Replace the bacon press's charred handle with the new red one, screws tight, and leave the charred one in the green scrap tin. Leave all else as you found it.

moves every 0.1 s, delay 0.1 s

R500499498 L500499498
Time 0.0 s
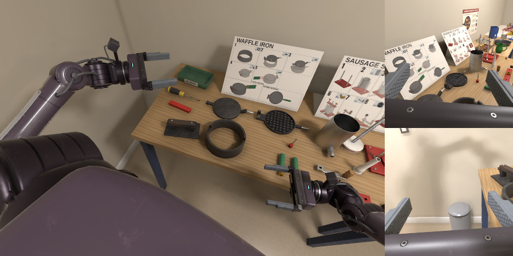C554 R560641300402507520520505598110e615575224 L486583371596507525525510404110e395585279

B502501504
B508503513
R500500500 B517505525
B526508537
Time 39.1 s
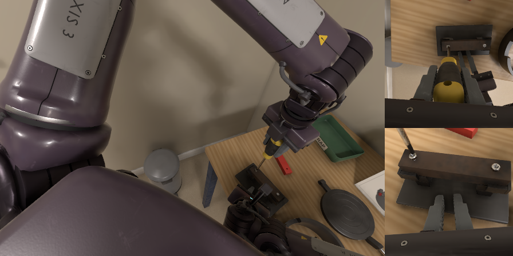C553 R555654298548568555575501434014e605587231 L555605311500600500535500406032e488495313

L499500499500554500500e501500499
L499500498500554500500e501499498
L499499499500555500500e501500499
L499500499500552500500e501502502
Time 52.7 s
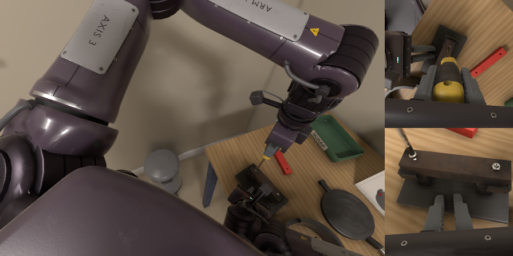C553 R555654298548568555575501434014e605587231 L555606311500600500551500586032e487514329

L500502499500446500500e501502501
L500502499500446499500
L499502499500450499500e499510505
L500502500499469499500
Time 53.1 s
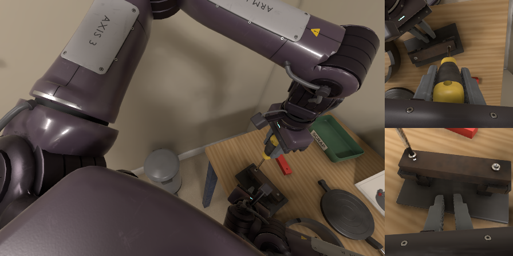C553 R555655298548568555575501434014e605587231 L555606311500600501474499597032e487515330

L500502500499489500500
hold
hold
L499498499500503500500
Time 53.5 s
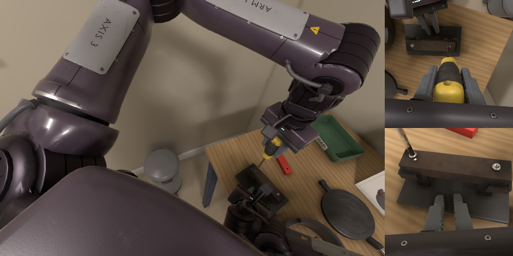C553 R555654298548568555575501434014e605587231 L555606311500600500449500586032e487516330

L499495499500510499500e498488495
L499495500500528500500e499481490
L499497500500546500500e500483490
L499499500500553500500
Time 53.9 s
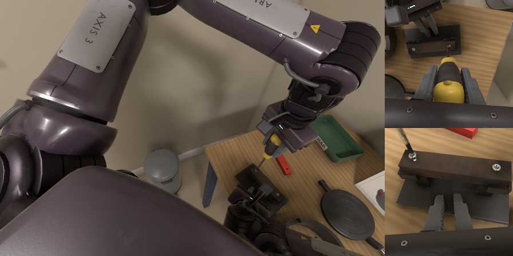C553 R555654297548568555575501434014e605587231 L554605311500600500468500595032e486512328

L500499501500554500500
L500500501500554500500
L501500501500554500500
L500500501501554500500
